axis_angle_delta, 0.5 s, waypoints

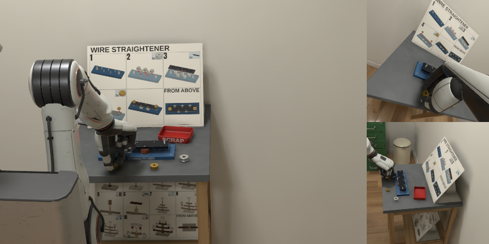R 578 36 23, 1 1 -100, 99 -17 1, 16, tips 21 46 176, 34 82 179, 8 83 178, -14 60 80, -31 59 72. Camera -1057 -428 994, 89 13 -45, 12 -99 -4

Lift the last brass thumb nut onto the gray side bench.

position: -0.1 0.0 -0.1; rotation: -0.41 0.51 0.76 0.7; gripper: 0.1; thumb: 0.0 0.4 -0.1; index: -0.1 -0.2 -0.1; middle: 0.0 -0.1 -0.1; ring: 0.0 0.1 -0.1; little: 0.1 0.0 0.0
